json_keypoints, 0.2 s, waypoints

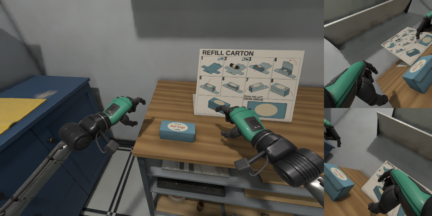R 540 -152 101, 67 25 -70, 65 25 71, 45, tips 15 6 124, 15 88 126, 6 44 74, -10 40 66, -21 39 59. L 562 144 103, 63 -33 -70, -61 34 -71, 45, tips 15 -5 125, 14 -88 125, 6 -44 74, -10 -40 66, -21 -39 60. Base. Camera 177 10 427, 79 9 -61, 10 -99 -2
{"right": {"points": [459.9, -182.3, 185.5, 518.6, -160.4, 78.2, 561.0, -144.0, 124.3], "thumb": [15.2, 6.0, 124.4], "index": [15.0, 87.9, 125.6], "middle": [6.3, 43.6, 74.0], "ring": [-9.9, 40.5, 66.4], "little": [-21.3, 39.1, 59.5]}, "left": {"points": [486.3, 183.7, 187.1, 541.7, 154.8, 79.6, 581.8, 132.3, 126.2], "thumb": [15.4, -5.3, 124.7], "index": [14.4, -88.0, 124.8], "middle": [6.4, -43.5, 74.3], "ring": [-9.6, -40.2, 66.2], "little": [-21.2, -39.1, 59.7]}, "base": [0.0, 0.0, 0.000]}

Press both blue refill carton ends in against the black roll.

{"right": {"points": [459.2, -186.1, 187.0, 518.3, -163.7, 79.8, 561.4, -147.7, 127.2], "thumb": [15.1, 6.0, 124.4], "index": [15.1, 88.1, 125.6], "middle": [6.5, 43.6, 74.4], "ring": [-10.0, 40.9, 66.0], "little": [-21.4, 38.9, 58.6]}, "left": {"points": [486.8, 187.4, 189.7, 542.2, 158.6, 82.1, 582.3, 136.1, 128.7], "thumb": [15.8, -4.7, 124.1], "index": [14.4, -88.1, 124.8], "middle": [6.5, -43.5, 73.4], "ring": [-9.7, -40.2, 66.6], "little": [-20.6, -38.6, 59.8]}, "base": [-0.1, 0.1, 0.000]}
